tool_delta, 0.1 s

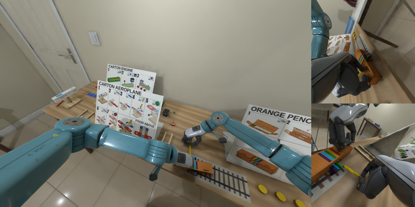R 188 559 286, -4 98 -19, -98 0 20, 0, tips 18 36 106, 19 53 108, 7 44 66. L 120 532 199, 9 91 41, -98 0 22, 5, tips 18 -32 107, 18 -62 108, 7 -44 74. Base. Head 3 41. Camera 570, 0 66 75, 100 0 0

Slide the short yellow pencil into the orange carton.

R507500501500500500500t500503499i500497498m500500500 L503500506500500500499t500500500i500499500m500500501 B500500500
